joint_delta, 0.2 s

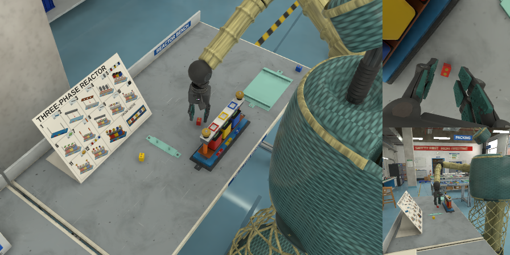R joints 104 31 53 120 -94 -59 -37, 587 -59 59, 0 0 -100, 84 54 0, 43. Torso joints 706. Base. Camera -100 744 1253, 43 -47 -77, -74 -68 0

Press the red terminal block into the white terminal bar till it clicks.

R480497495490480507505500 T501 B500500500
